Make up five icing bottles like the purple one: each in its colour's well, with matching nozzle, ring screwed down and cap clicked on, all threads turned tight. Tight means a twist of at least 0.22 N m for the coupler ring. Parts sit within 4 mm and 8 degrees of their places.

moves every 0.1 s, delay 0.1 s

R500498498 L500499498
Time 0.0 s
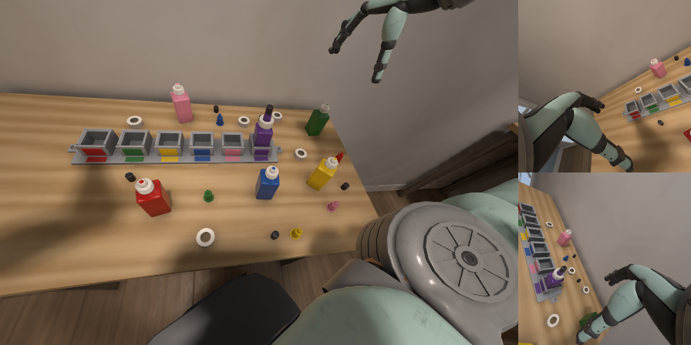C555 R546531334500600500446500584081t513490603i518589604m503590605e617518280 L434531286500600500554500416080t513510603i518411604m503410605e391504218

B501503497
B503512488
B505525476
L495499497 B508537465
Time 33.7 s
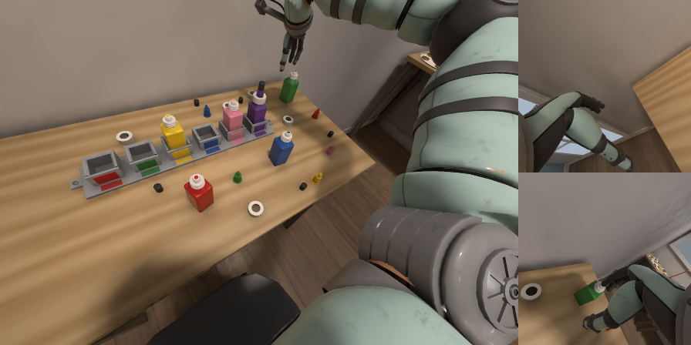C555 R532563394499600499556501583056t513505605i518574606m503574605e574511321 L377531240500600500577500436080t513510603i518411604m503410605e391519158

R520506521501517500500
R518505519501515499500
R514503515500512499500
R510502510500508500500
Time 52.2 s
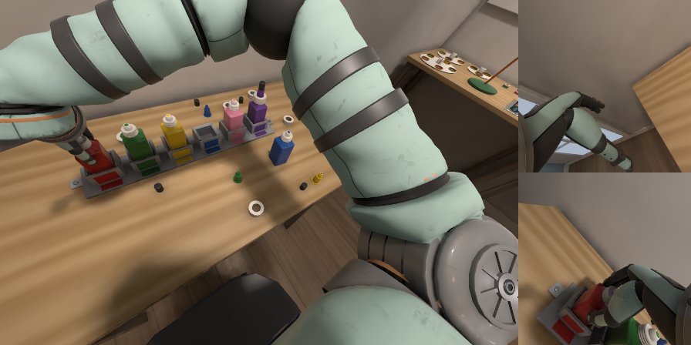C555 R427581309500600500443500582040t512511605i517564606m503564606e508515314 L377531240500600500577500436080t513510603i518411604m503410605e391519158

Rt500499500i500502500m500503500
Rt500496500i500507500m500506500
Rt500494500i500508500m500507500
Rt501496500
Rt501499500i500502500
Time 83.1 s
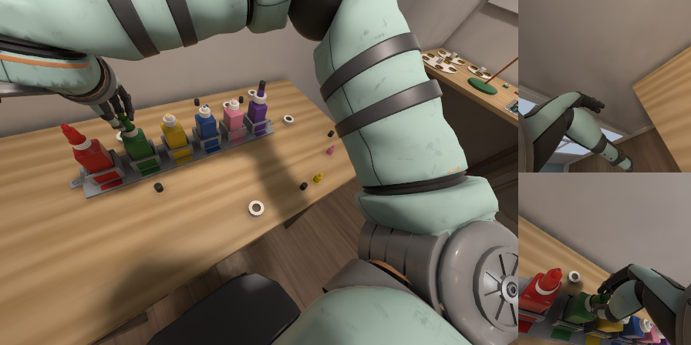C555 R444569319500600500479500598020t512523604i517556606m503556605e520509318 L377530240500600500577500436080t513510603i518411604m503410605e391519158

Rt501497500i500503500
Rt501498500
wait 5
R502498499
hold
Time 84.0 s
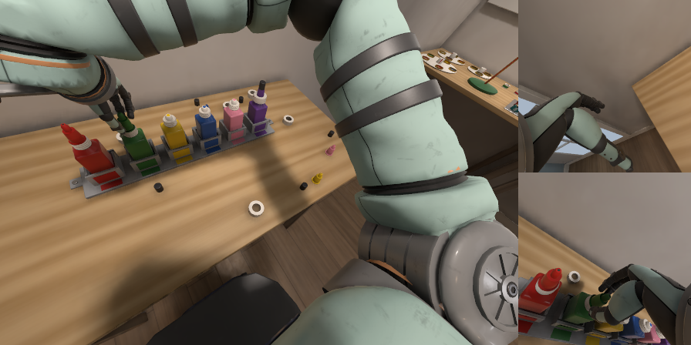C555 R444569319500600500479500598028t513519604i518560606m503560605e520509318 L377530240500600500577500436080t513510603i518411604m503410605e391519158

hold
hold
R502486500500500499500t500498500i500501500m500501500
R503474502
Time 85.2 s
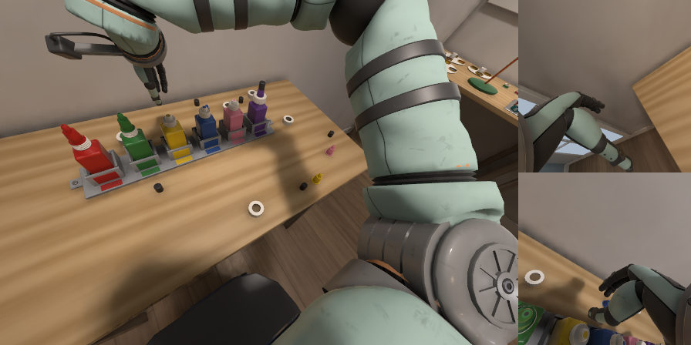C555 R458568343501600500478501598031t513518604i518561606m503561605e538513325 L377531240500600500577500436080t513510603i518411604m503410605e391519158

R524526539
R524526538
R524525537
R522523535
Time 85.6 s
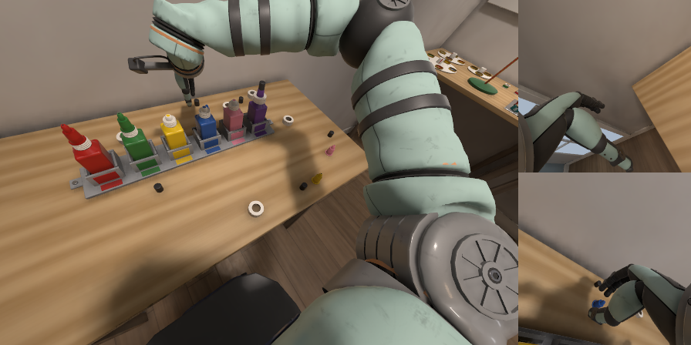C555 R468580360501600499478501598031t513518604i518561606m503561605e547521329 L377530240500600500577500436080t513510603i518411604m503410605e391519158

R518518528
R512512518
R506505509
hold
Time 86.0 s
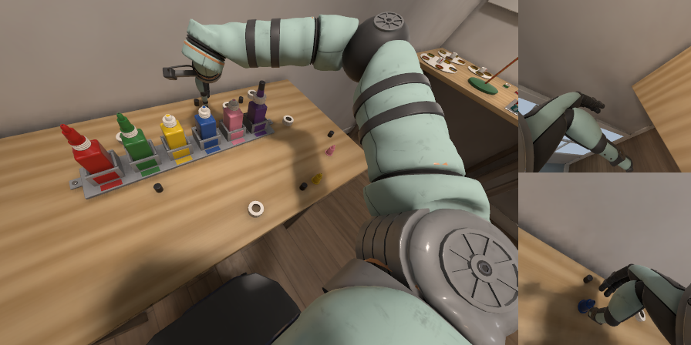C555 R473587369501600500478501598031t513518604i518561606m503561605e550525330 L377530240500600500577500436080t513510603i518411604m503410605e391519158

R501498499
hold
hold
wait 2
R500498499
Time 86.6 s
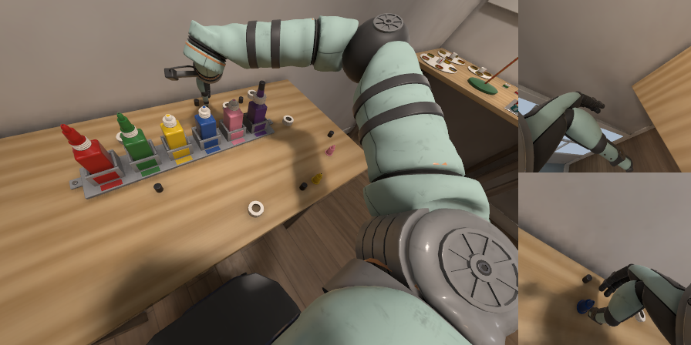C555 R474587369501600500479500598031t513518604i518561606m503561605e551525331 L377530240500600500577500436080t513510603i518411604m503410605e391519158

hold
hold
hold
R502506499500499501500
R502513499
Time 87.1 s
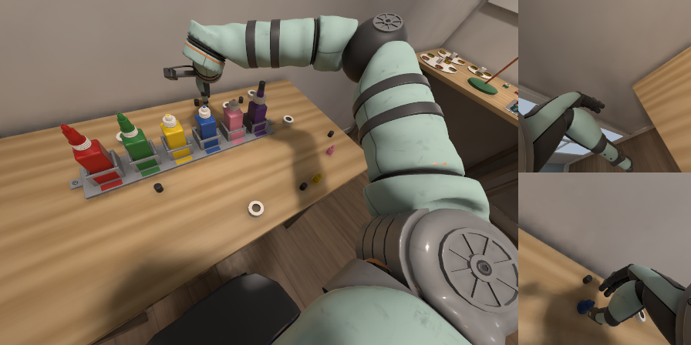C555 R473587369500600500478500598031t513518604i518561606m503561605e551526331 L377530240500600500577500436080t513510603i518411604m503410605e391519158

R502515499
R501515499t500502501i500496500m500497500
R501513499t500508501i500491500m500491500
R501510499t500512500i500488500m500488500
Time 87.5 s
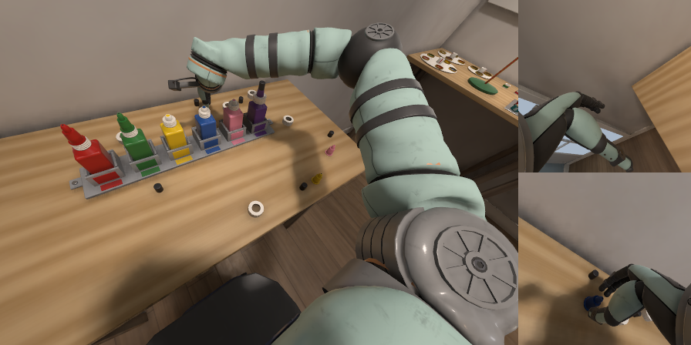C555 R473594369500600500478500597028t513518605i518559606m503559605e550530331 L377530240500600500577500436080t513510603i518411604m503410605e391519158

R501505499t500504499i500497499m501498499
Rt500507498i500495498m501497499
hold
hold
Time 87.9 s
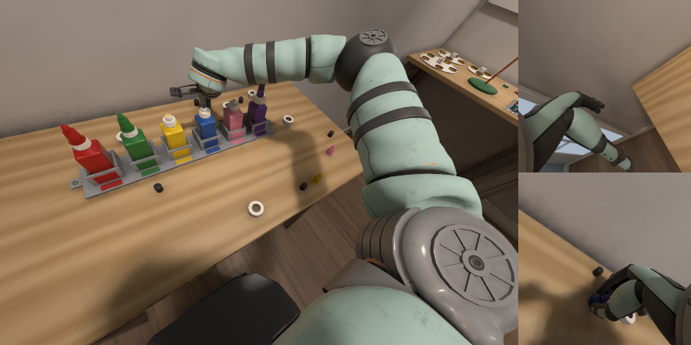C555 R474597369500600500478500597014t513526604i518552605m504553605e550530332 L377530240500600500577500436080t513510603i518411604m503410605e391519158

Rt501505499
Ri500496500
hold
hold
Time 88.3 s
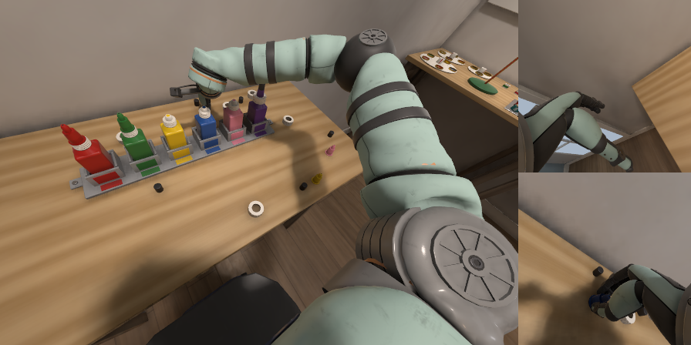C555 R473597369500600500478500597013t513526604i518551605m504552605e550530332 L377530240500600500577500436080t513510603i518411604m503410605e391519158

R501486498
R502472495
R503459487
R504452479t500504499i499498499
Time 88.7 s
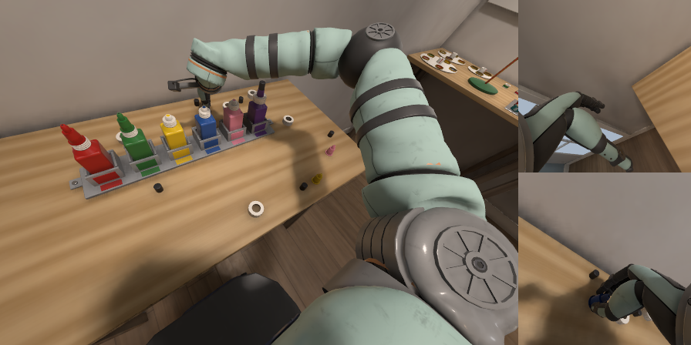C555 R474589367500600500478500598013t513526604i518551606m504552605e552525330 L377530240500600500577500436080t513510603i518411604m503410605e391519157

R506451473500501500500t500505499i499497499m500498499
R506453468
R506456465
R507461463t501505499
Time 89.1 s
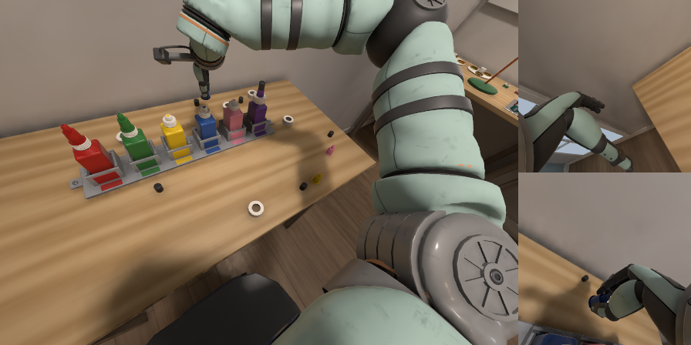C555 R475571357499600501478499598013t513526604i517551605m504552605e556516327 L377530240500600500577500436080t513510603i518411604m503410605e391519158

R507473465
R506487471
R504502481
R502513490
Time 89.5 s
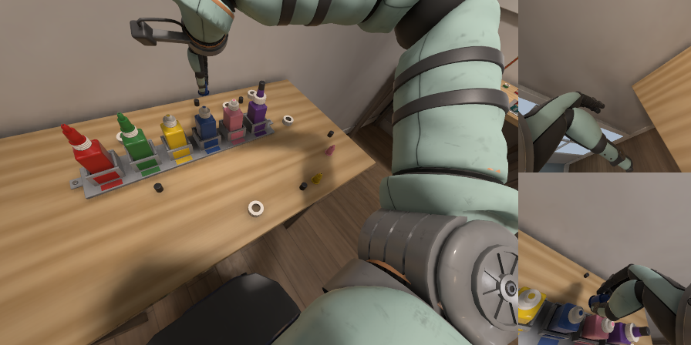C555 R478559342499600501479499598013t513526604i517551605m504552605e558508324 L377531240500600500577500436080t513510603i518411604m503410605e391519158

R502510496
R501503499
R501499499
hold
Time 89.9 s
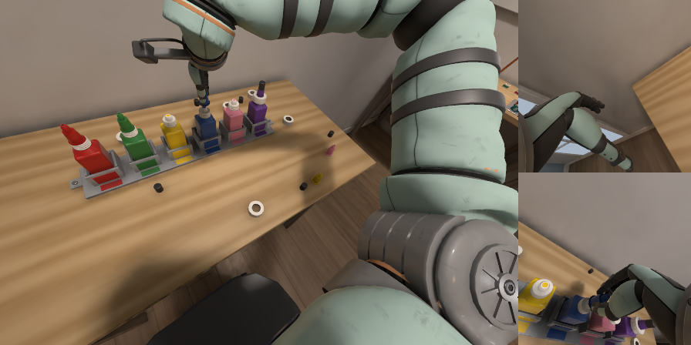C555 R478563340500600500479500598013t513526604i517551605m504552605e558509324 L377530240500600500577500436080t513510603i518411604m503410605e391519158

hold
R500504500
R500509500
R500510500
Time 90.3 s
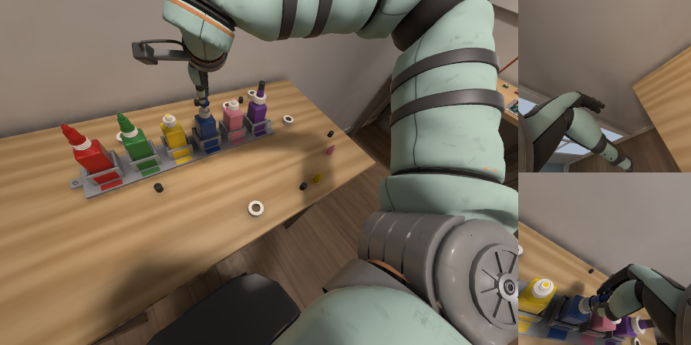C555 R478565340500600500479500598013t513526604i517551606m504552605e557510325 L377531240500600500577500436080t513510603i518411604m503410605e391519158

R501510499
hold
hold
R501499499
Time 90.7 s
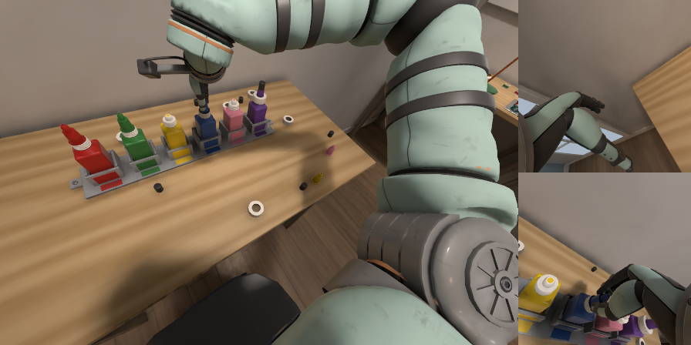C555 R478568340500600500479500598013t513526604i517551606m504552605e557511325 L377530240500600500577500436080t513510603i518411604m503410605e391519158

hold
R501499500
Rt499505499i500497499m500498499
R502499500
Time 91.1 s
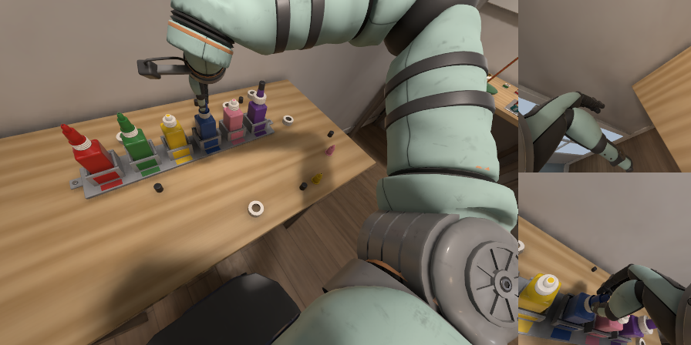C555 R478568340500600500479500598013t513526604i517551606m504552605e557511326 L377530240500600500577500436080t513510603i518411604m503410605e391519158

R502499500
hold
hold
Rt500502499i500499499m500499499
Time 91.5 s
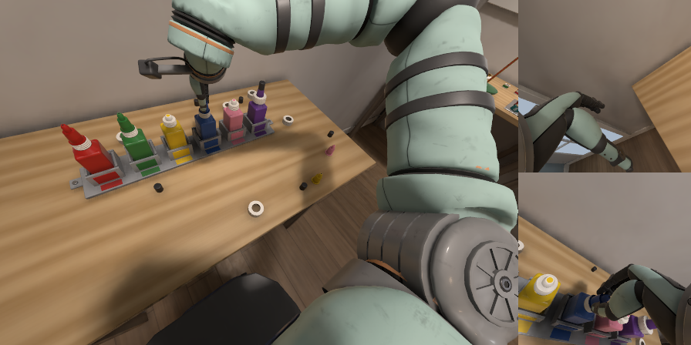C555 R478569340500600500479500598013t512526605i517551605m504552605e557512326 L377531240500600500577500436080t513510603i518411604m503410605e391519158

Rt501500500i499500500m500499500
Rt500499500i500501500m500501500
Rt500498500i500502500m500502500
Rt500498500i500502500m500503500
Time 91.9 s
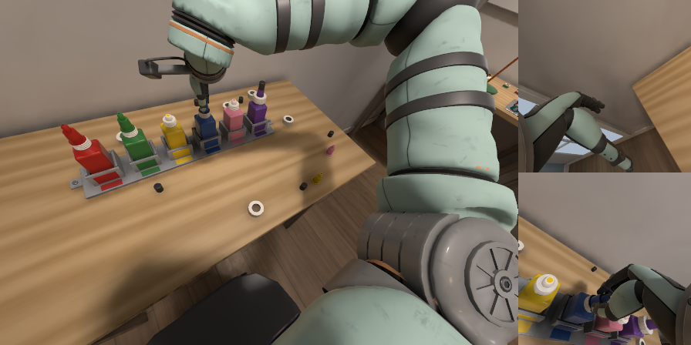C555 R478569340500600500479500598015t513525605i517553605m504553605e557512326 L377531240500600500577500436080t513510603i518411604m503410605e391519158

Rt500497500i500503500m500503500
Rt500495500i500506500m500505500
hold
Rm500503500
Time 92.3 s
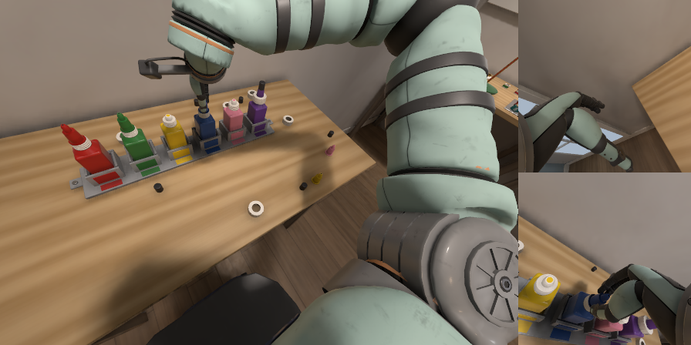C555 R478569340500600500479500598022t512522605i517556605m504556605e557512326 L377530240500600500577500436080t513510603i518411604m503410605e391519158

hold
hold
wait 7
R502486499t500498500i500502500m500502500
R504474499500501500500
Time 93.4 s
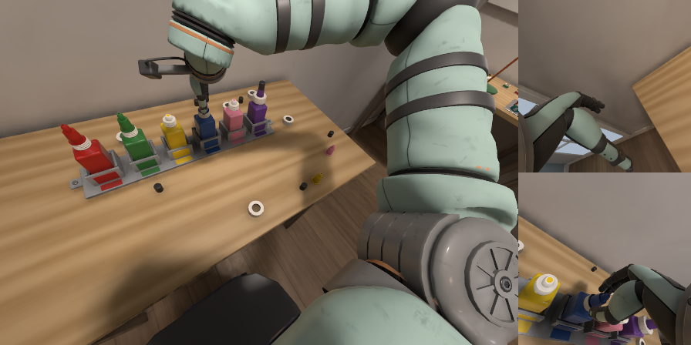C555 R478568340500600500479500598028t512519605i517560605m504559605e558511325 L377531240500600500577500436080t513510603i518411604m503410605e391519158

R511469499500504500500
R521470500500506500500
R534483501500510500500
R544498502500513499500
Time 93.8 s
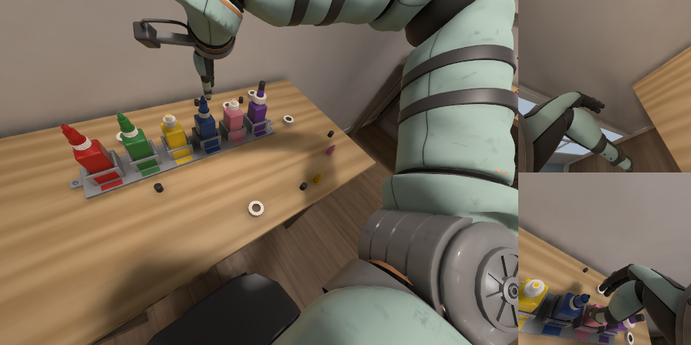C555 R485556340499600500486500599031t512518605i517561605m504561605e565506322 L377531240500600500577500436080t513510603i518411604m503410605e391519158

R549509502500515499500
R550514501500516500500
R551516501500516500500
R551516501500516499500
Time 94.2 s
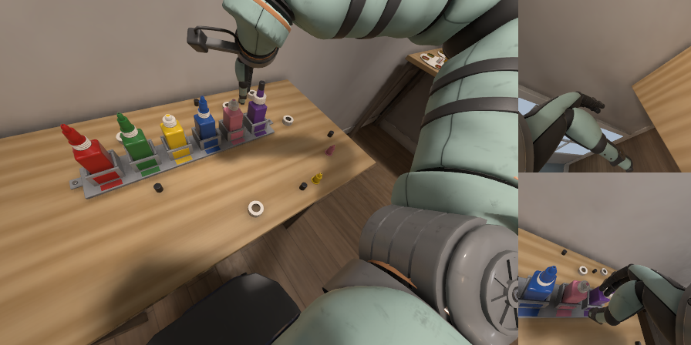C555 R503560341499600500505500600031t512518605i517561605m504561605e577508319 L377530240500600500577500436080t513510603i518411604m503410605e391519158

R551517501500516499500
R551517501500516499500
R551517502499516499500
R551517502499516499500
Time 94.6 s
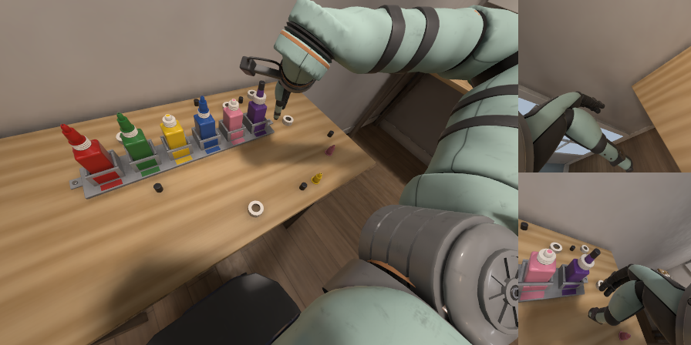C555 R527568342500600500532500595031t512518605i517561605m504561605e596517311 L377530240500600500577500436080t513510603i518411604m503410605e391519158

R551517501500516499500
R550516501501516499500
R550516501500516500500
R550517501500516500500
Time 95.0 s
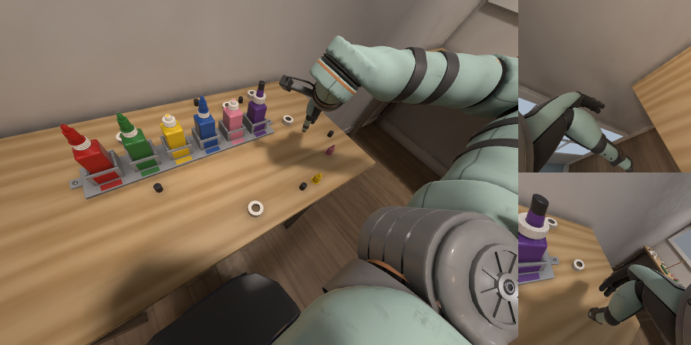C555 R549576343500600500554500584031t512518605i517561605m504561605e610524299 L377530241500600500577500436080t513510603i518411604m503410605e390519158

R549517501500516499500
R544516501500514499500e515510478
R532515500500510499500e510506485
R521512500500507499500e504500493
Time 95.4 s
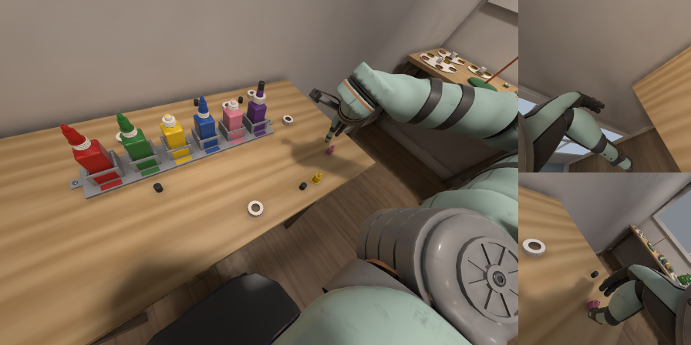C555 R569584344499600500571501571031t512518605i517561605m504561605e617528289 L377531241500600500577500436080t513510603i518411604m503410605e390519158

R510507500e500497499
hold
R500498499
hold
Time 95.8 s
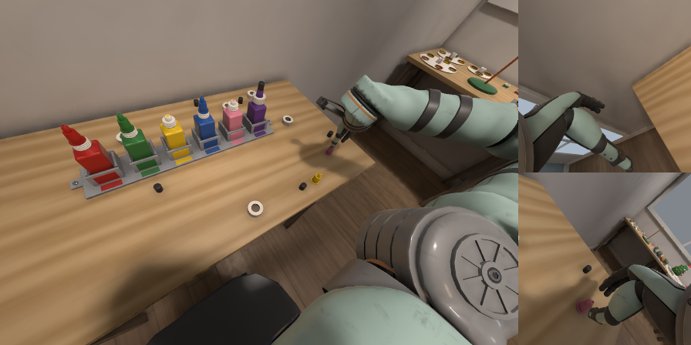C555 R573587344500600499574500567031t512518605i517561605m504561605e617528288 L376531241500600500577500436080t513510603i518411604m503410605e390519158

R500500499
R500505499501500500500
R499511499501500501500
R499514499
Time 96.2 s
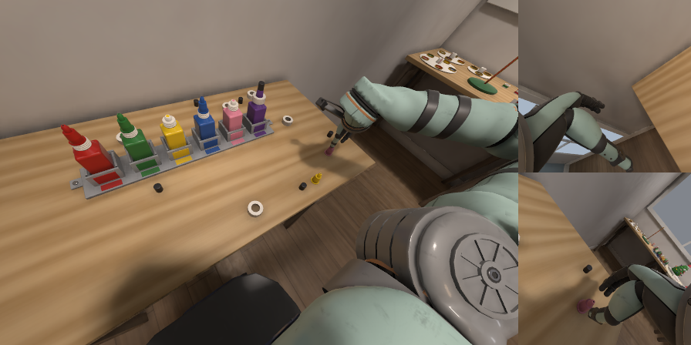C555 R573589344500600500574500567031t512518605i517561605m504561605e617528288 L376531241500600500577500436080t513510603i518411604m503410605e390519158

R500515499t501504500i500497500m500498500
R500513499t501509500i500492500m500492500
R500510499t500512500i500488500m500489500
R501505499t500502500i500497500m500499500
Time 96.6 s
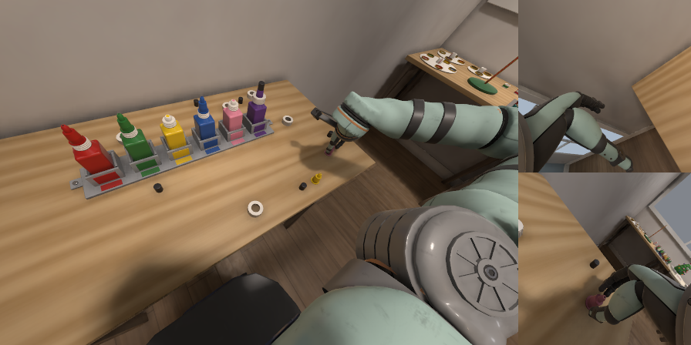C555 R572595344500600500574500567025t513521605i517559605m504559605e616527290 L376531241500600500577500436080t513510603i518411604m503410605e390519158

Rt500506499i500496499m500499500
Rt501505498
Rt501506498i500496499m500497499
Rt500503499i500497499m500498499
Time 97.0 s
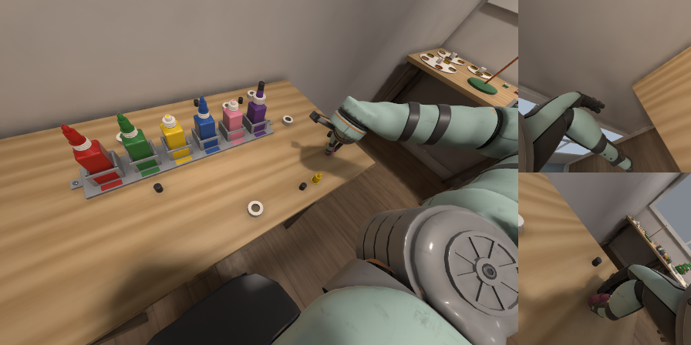C555 R572597344499600500574500567014t513527604i518553605m503554605e616527291 L376531241500600500577500436080t513510603i518411604m503410605e390519158

hold
Rm500499500
hold
hold
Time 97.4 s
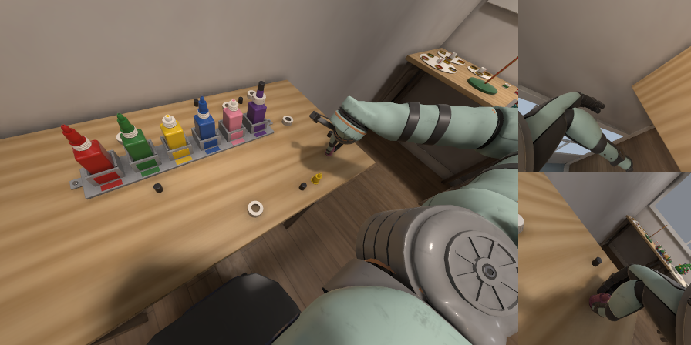C555 R572597344499600500574500567013t513527604i518553605m503554605e616527291 L376531241500600500577500436080t513510603i518411604m503410605e390519158

hold
R500498499
R499498499
hold
hold
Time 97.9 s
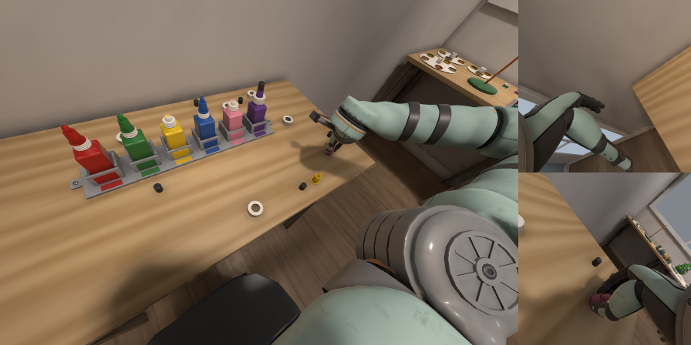C555 R572597344499600500574500567013t513527604i518553605m503554605e616527291 L376531241500600500577500436080t513510603i518411604m503410605e390519158

hold
R498488499500499499500t501504499
R493476500500497499500
R482468501500493500500
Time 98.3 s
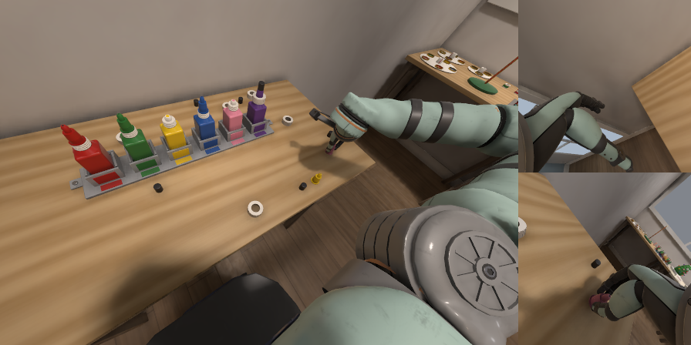C555 R571592344500600500572500569013t513527604i518553605m503554605e616527290 L376531241500600500577500436080t513510603i518411604m503410605e390519158

R472465502500489500500
R464467503500486500500t500504499i500497499
R459470503500484500500
R457474503500483500500
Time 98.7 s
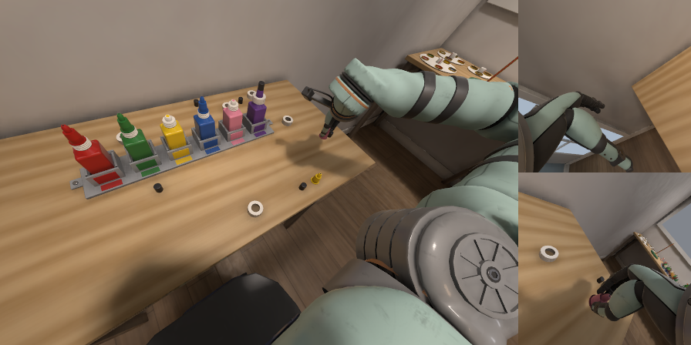C555 R558579345500600500559500580013t513527604i518552605m503554605e613525295 L376531241500600500577500436080t513510603i518411604m503410605e390519158

R456476503500483500500
R455478503500482500500
R455479504500482501500
R456479504500483501500
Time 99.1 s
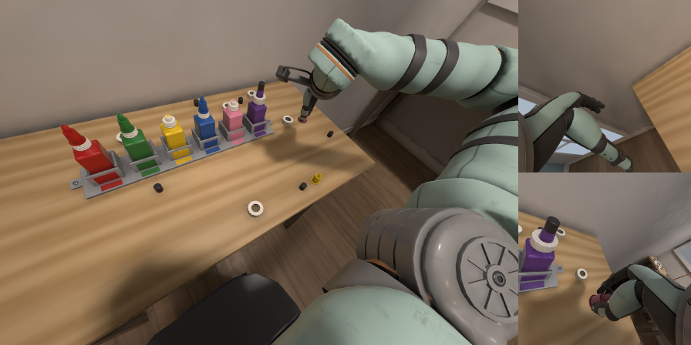C555 R538569347501600500536500593013t513527604i518552605m503554605e603521306 L377531241500600500577500436080t513510603i518411604m503410605e390519158

R456480503500483500500e471486519
R455480503500482501500
R455481503500482501500
R456484504500482501500
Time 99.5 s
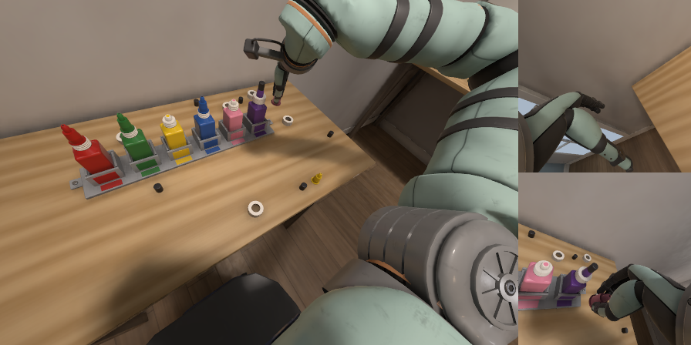C555 R515560349501600500506500600013t513527604i518552605m503554605e588514316 L377531241500600500577500436080t513510603i518411604m503410605e391519158

R457488504500483501500
R461497503500484501500
R467506503501487501500
R479512502501491501500
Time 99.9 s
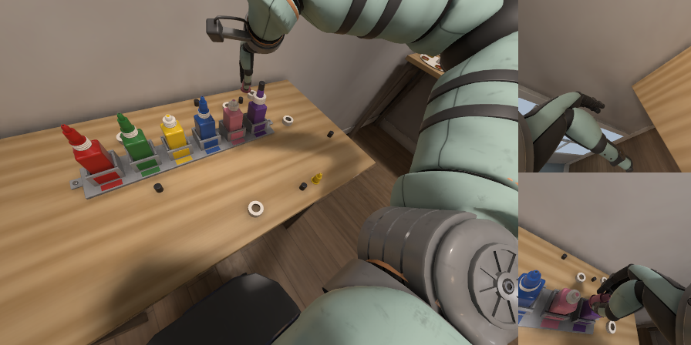C555 R497559350501600500483500598013t513527604i518552605m503554605e577512321 L377531241500600500577500436080t513510603i518411604m503410605e391519158

R491515501
R499510500500499501500
R501503499
hold
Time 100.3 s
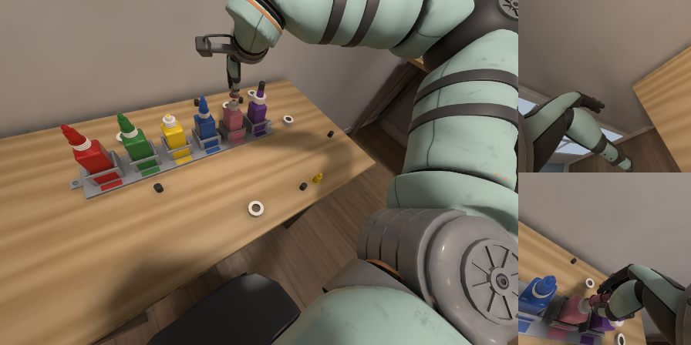C555 R495563351500600500479500598013t513527604i518552605m503554605e575514322 L377531240500600500577500436080t513510603i518411604m503410605e391519158

hold
R501504499
R500510499500499500500
R500511499
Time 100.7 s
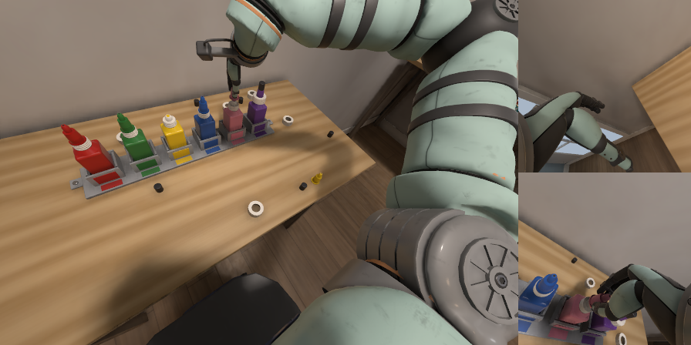C555 R494566351500600500478500598013t513527604i518552605m503554605e575515323 L377531240500600500577500436080t513510603i518411604m503410605e391519158

R501509499
R501505499
hold
hold
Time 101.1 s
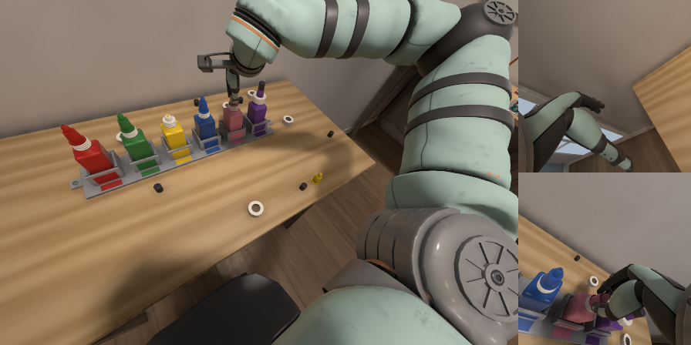C555 R494569350500600500478500598013t512527604i518552605m503554605e575516323 L377531240500600500577500436080t513510603i518411604m503410605e391519158

hold
Rt501502500i500499500
Rt500501500i500499500m500499500
Rt500499500i500501500m500501500
Rt500498500i500502500m500502500
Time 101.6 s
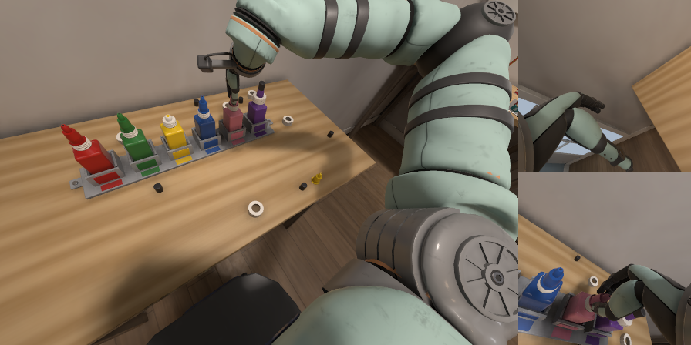C555 R494569350500600500478500598014t512527604i518553605m503554605e575516323 L377531240500600500577500436080t513510603i518411604m503410605e391519158

Rt500497500i500503500m500503500
Rt500497500i500503500m500503500
Rt500495500i500504500m500504500
hold
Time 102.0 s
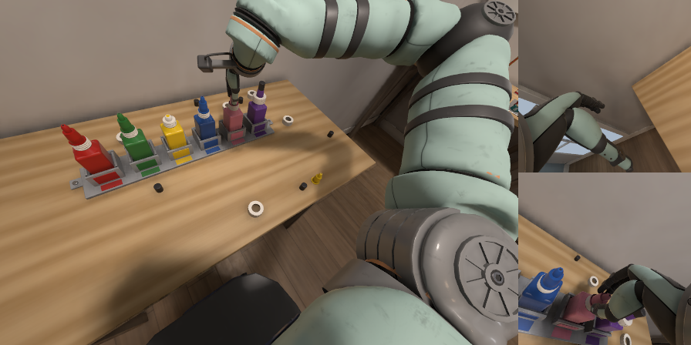C555 R494569350500600500478500598020t512524604i518556605m503557605e575516323 L377531240500600500577500436080t513510603i518411604m503410605e391519158

Rt500496500
Ri500501500
Ri500501500
hold
hold
